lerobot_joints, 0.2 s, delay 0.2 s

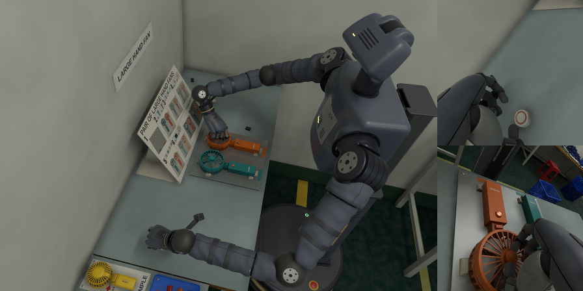R joints 42 35 -50 73 88 -100 -112, 456 -218 43, -2 2 -100, -76 65 3, 8, tips 17 31 105, 18 64 107, 6 45 63, -10 42 56, -22 42 51. L joints 31 39 -32 75 60 -51 -21, 609 296 37, 3 -2 -100, -86 50 -3, 23, tips 17 -20 106, 16 -73 108, 6 -44 74, -10 -40 66, -22 -39 60. Torso joints 751. Base. Camera 439 779 1169, 1 -64 -76, -99 -8 6
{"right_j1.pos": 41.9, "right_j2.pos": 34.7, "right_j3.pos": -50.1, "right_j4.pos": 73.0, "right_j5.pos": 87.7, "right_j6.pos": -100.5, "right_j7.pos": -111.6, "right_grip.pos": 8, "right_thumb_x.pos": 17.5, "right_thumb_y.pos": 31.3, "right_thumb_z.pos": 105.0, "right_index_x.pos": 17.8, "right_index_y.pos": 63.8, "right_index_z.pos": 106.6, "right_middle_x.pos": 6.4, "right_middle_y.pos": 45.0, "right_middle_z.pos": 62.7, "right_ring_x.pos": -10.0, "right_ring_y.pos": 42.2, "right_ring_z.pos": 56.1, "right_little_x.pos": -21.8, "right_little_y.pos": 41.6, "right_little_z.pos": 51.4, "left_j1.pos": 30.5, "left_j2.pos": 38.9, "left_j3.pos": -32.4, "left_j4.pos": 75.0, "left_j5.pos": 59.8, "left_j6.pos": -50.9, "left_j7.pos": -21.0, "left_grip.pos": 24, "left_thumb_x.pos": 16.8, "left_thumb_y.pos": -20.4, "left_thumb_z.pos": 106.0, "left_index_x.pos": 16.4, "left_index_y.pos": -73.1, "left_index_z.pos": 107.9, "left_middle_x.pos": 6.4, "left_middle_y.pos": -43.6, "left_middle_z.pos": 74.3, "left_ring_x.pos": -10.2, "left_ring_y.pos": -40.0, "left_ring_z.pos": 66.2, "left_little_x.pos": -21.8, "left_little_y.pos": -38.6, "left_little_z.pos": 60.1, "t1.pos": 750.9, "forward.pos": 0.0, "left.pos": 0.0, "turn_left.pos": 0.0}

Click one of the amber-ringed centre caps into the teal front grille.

{"right_j1.pos": 41.4, "right_j2.pos": 33.1, "right_j3.pos": -51.0, "right_j4.pos": 68.8, "right_j5.pos": 86.4, "right_j6.pos": -99.1, "right_j7.pos": -114.6, "right_grip.pos": 0, "right_thumb_x.pos": 18.4, "right_thumb_y.pos": 42.6, "right_thumb_z.pos": 100.7, "right_index_x.pos": 19.7, "right_index_y.pos": 51.6, "right_index_z.pos": 101.4, "right_middle_x.pos": 6.4, "right_middle_y.pos": 44.2, "right_middle_z.pos": 63.3, "right_ring_x.pos": -10.5, "right_ring_y.pos": 41.7, "right_ring_z.pos": 56.6, "right_little_x.pos": -21.1, "right_little_y.pos": 40.7, "right_little_z.pos": 52.0, "left_j1.pos": 30.2, "left_j2.pos": 35.9, "left_j3.pos": -33.2, "left_j4.pos": 68.6, "left_j5.pos": 60.4, "left_j6.pos": -47.1, "left_j7.pos": -25.5, "left_grip.pos": 24, "left_thumb_x.pos": 16.8, "left_thumb_y.pos": -20.2, "left_thumb_z.pos": 105.8, "left_index_x.pos": 16.7, "left_index_y.pos": -73.2, "left_index_z.pos": 107.9, "left_middle_x.pos": 6.4, "left_middle_y.pos": -43.1, "left_middle_z.pos": 74.2, "left_ring_x.pos": -10.3, "left_ring_y.pos": -39.9, "left_ring_z.pos": 66.1, "left_little_x.pos": -21.5, "left_little_y.pos": -38.6, "left_little_z.pos": 60.1, "t1.pos": 749.4, "forward.pos": 0.0, "left.pos": 0.0, "turn_left.pos": 0.0}
